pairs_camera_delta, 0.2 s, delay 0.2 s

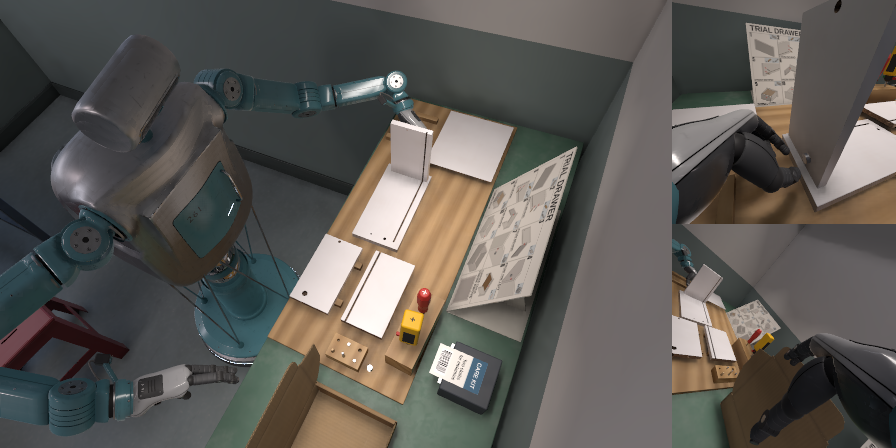R -241 303 863, 51 36 78, 83 -45 -33, 96, tips 15 -12 123, 21 106 124, 4 106 125. L 221 -207 1403, -23 92 31, -89 -33 32, 12, tips 15 -27 124, 15 -66 125, 7 -43 74. Base. Camera 1172, -11 -51 -85

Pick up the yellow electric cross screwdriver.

R: position x=+0 y=+0 z=+0 thumb thumb_x=+0 thumb_y=+0 thumb_z=+0 index index_x=+0 index_y=+0 index_z=+0 middle middle_x=+0 middle_y=+0 middle_z=+0 | L: position x=-1 y=-45 z=-49 grip=+1 thumb thumb_x=+0 thumb_y=+0 thumb_z=+0 index index_x=+0 index_y=+0 index_z=+0 middle middle_x=+0 middle_y=+0 middle_z=+0 | base forward=+0 left=+0 turn_left=+0.0
